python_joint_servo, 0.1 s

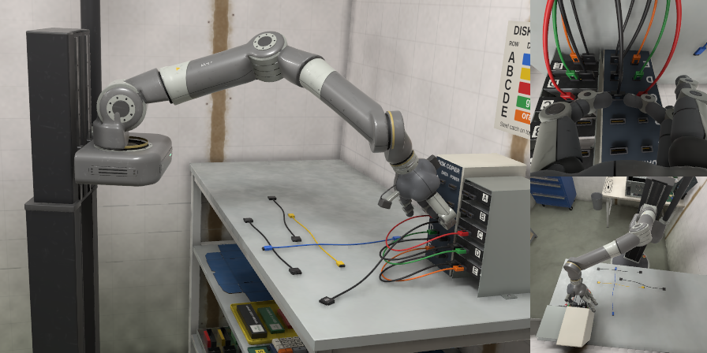R joints -8 66 -56 73 76 76 161, 841 -182 136, 57 26 -78, -33 94 7, 17, tips 0 -22 158, 30 102 174, 0 18 160, -30 100 173. Torso joints 773. Base. Camera 432 -1663 613, 0 97 -26, 100 2 5
arm.servo_j([-0.136, 1.156, -0.983, 1.282, 1.335, 1.330, 2.817])
arm.gripper.move(0.017)
arm.move_thumb(0.000, -0.022, 0.158)
arm.move_index(0.030, 0.102, 0.174)
arm.move_middle(0.000, 0.018, 0.160)
arm.move_ring(-0.030, 0.100, 0.173)
torso.move(0.773)
base.move(0.000, 0.000, 0.000)

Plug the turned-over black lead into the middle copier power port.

arm.servo_j([-0.138, 1.157, -0.985, 1.281, 1.336, 1.328, 2.826])
arm.gripper.move(0.020)
arm.move_thumb(0.000, -0.024, 0.158)
arm.move_index(0.030, 0.100, 0.176)
arm.move_middle(0.000, 0.020, 0.161)
arm.move_ring(-0.030, 0.098, 0.174)
